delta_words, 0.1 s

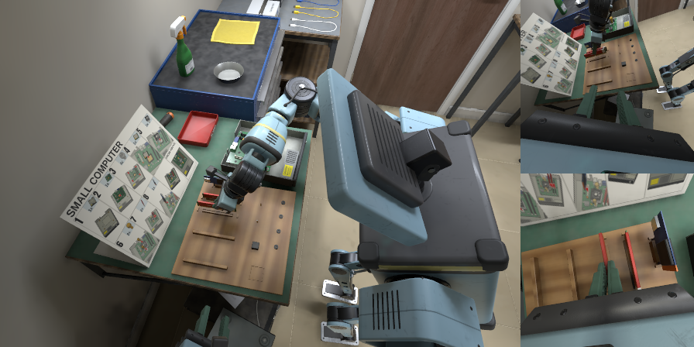R -138 845 486, -50 86 8, 17 0 98, 5. L -90 664 114, 1 58 81, 82 46 -34, 36. Base. Camera 911, 0 81 59, 100 0 0

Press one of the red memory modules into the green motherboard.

R right 8 up 33 away 18 tipaway 0 close 5 L right 0 B500500500
